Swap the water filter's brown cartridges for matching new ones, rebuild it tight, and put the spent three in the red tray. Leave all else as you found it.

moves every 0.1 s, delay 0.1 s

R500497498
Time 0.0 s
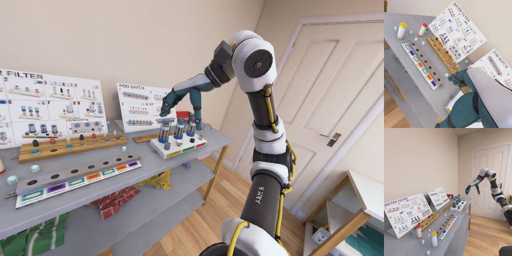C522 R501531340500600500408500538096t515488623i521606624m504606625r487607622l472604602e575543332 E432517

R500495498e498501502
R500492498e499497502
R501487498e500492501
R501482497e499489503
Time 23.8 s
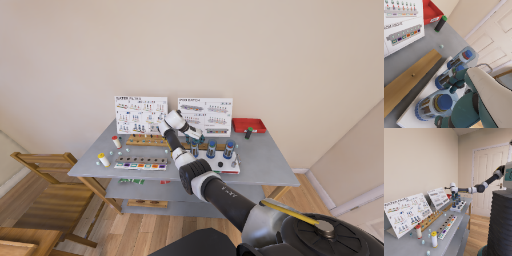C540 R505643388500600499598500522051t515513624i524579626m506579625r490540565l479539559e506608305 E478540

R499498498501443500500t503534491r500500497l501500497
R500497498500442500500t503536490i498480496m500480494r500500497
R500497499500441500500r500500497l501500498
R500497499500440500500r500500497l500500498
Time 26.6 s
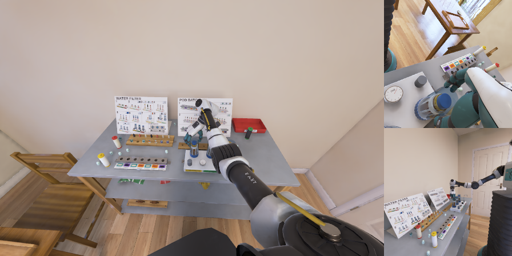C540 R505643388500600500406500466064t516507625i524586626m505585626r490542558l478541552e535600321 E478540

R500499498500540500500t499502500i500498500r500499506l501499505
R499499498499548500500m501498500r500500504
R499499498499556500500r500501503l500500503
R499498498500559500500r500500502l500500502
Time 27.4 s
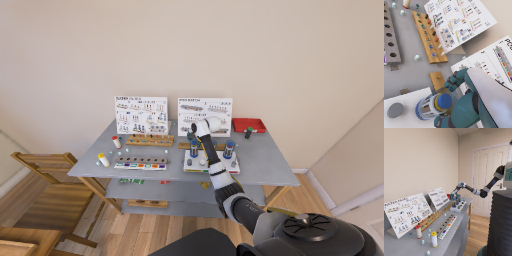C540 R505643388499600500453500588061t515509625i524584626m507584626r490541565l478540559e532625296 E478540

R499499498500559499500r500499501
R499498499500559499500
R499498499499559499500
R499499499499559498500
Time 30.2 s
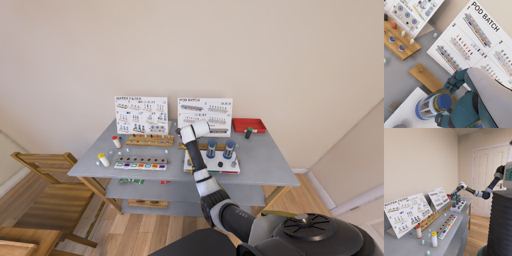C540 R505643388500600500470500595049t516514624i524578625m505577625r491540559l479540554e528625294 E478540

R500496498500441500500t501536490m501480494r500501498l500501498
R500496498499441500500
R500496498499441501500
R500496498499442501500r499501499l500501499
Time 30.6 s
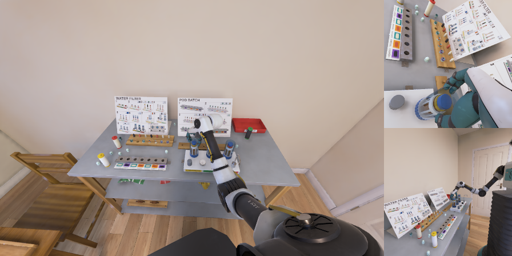C540 R505642387501600500411501545049t515514624i524578625m506578626r491541557l479541552e540619305 E478540

R500495498500441501500
R500495498500447501500
R500495499500456500500r500501499
R500495499500462500500
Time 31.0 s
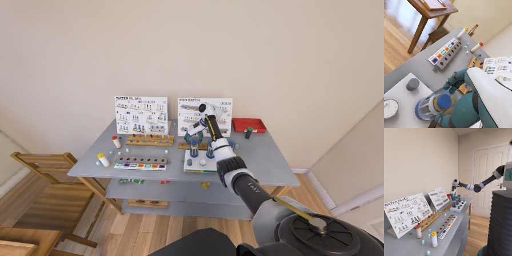C540 R505642387500600500403500475049t515514624i524578625m506578626r490542557l478542551e536603319 E478540

R500495498500470500500
R500495498500483500500
hold
hold
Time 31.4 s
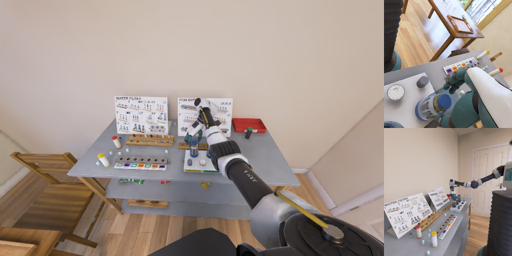C540 R505642387500600500413500450049t515514624i524578625m507578626r490542556l478542551e531593324 E478540

R500496498t501529493i498484497m500484495r500501500
R500497498t500511499i499494500m500494499
Rt500499500i500501500m500501500r500499500
R500498498500503500500t500497500i500503500m500503500r500499500
R500499499500515500500t500496500i500504500m500504500
R500499498500527500500t500493499i499507499m500506499r500498502l500500502
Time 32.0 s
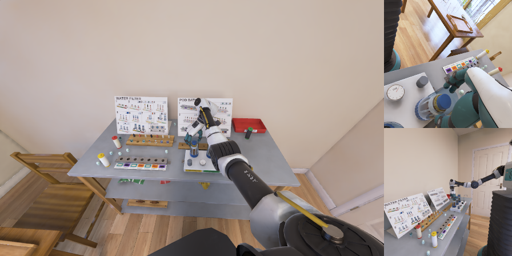C540 R505642388500600500410500457056t515511624i525582626m506581626r490542556l478542551e532596323 E478540

R500499497500534500500t500496500i499505500m500504500r500499506l500499503
R500499497500541500500t500499500i499501500m500501500l501497506
R499499498500550500500t500502500i500498500r500500504l500499504
R499500498500557500500t500502500r500500502l500500502
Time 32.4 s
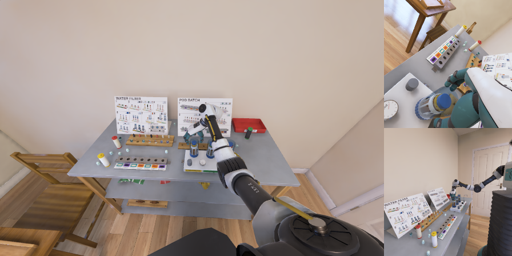C540 R505642388501600500401501510062t515508624i524585625m506585626r490540562l479540556e540612312 E478540

R498498498500559500500i500499500r500500502l500500502
R498498498500560500500r500500502
R498498499500559500500r500500502
R499499499500558500500r500500502l500500501
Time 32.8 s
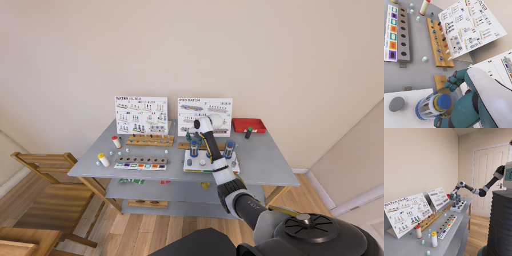C540 R505642388500600500438500579061t515509624i524584625m506584626r490540565l478540558e536624298 E478540

R499499499500559499500
R499499499500560499500
R499499498500560499500l501499501
R499499499500560499500
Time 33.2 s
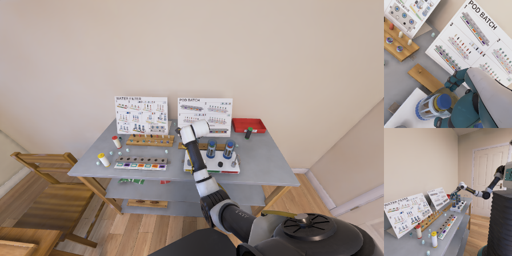C540 R505642388499600500515500599061t515509624i524584625m506584626r490540566l478539559e519625292 E478540

R498498499499558498500
R498498499499559498500
R498498499499559499500
R499498499500558499500
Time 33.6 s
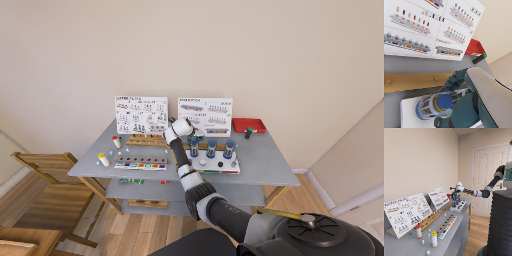C540 R505643388499600500581501559061t515509624i524584625m506584626r490540566l479539560e508615299 E478540

R499498499500554499500
R500497498500544499500
R501497498500525500500
hold
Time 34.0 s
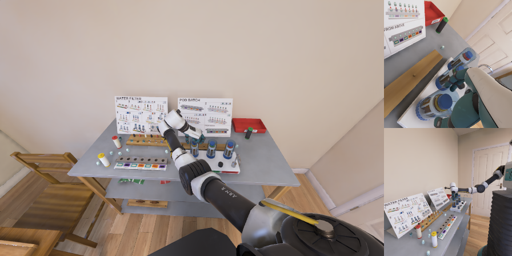C540 R505642388500600500600500504061t515509624i524584625m506584626r490540566l479539560e505601310 E478540

hold
R499497498
hold
hold
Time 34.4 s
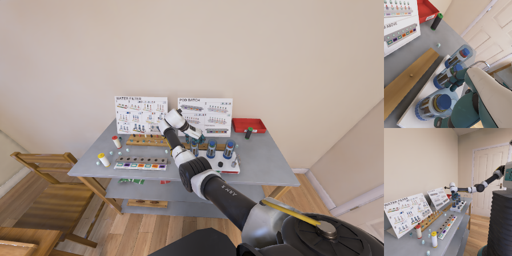C540 R505642388500600500600500504061t515509624i524584625m506584626r490540566l479539560e505601310 E478540

Rt500505500i500495500m500494499
R499499499500499500500
Rt500505500i500495500m500495500
R499498498500496500500t499500500i500499500m499500500
R499498498500480500500t501513499i499494499m500494499r500500499l500500499
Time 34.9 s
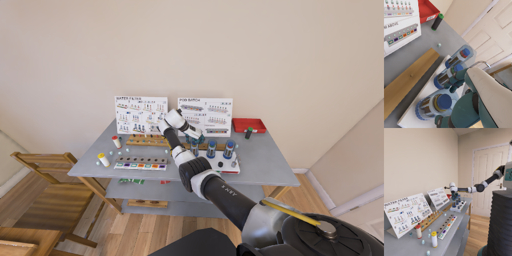C540 R505642388500600500600500505053t515512624i524580625m506580625r490540566l479539560e505601310 E478540

R499498499500462500500t502527495i499487498m500488497r500500497l500500497
R499498498500448500500t503536491i499482497m500482495l501500497
R499498499501443500500r500500497
R500497499501441500500t503535490i498480496m500481494r500500497l501501497
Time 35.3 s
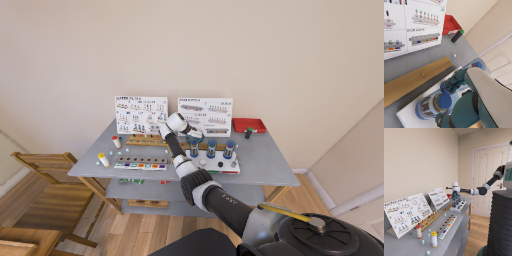C540 R505642388500600499584501554049t515515624i524580625m506579625r490540563l479539557e508615298 E478540

R500497499501441500500
R499497499500441500500m500481495r500500497l500500498
R499497499500441500500r500500497l500500498
R499497499501440500500
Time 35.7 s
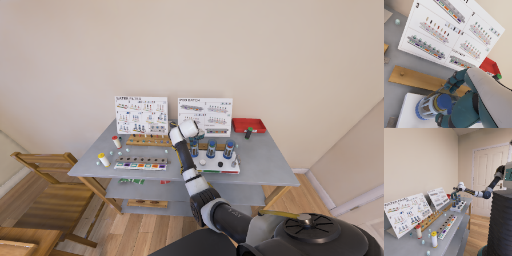C540 R505642388500600499520501598049t515515624i523579625m506579625r491540560l479539554e519624292 E478540

R499497499501441500500
R499497499501441500500t502536490r499501498l500501499
R499496499500440500500
R499496499500440501500
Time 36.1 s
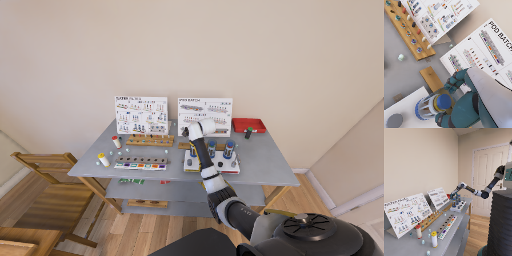C540 R505642388501600500444500583049t515515624i524579625m506578625r490541558l479540552e536624299 E478540

R499496499499440501500r500501499l500501499
R499496498499442501500
R499496498500441501500
R499495498500447501500r500502499
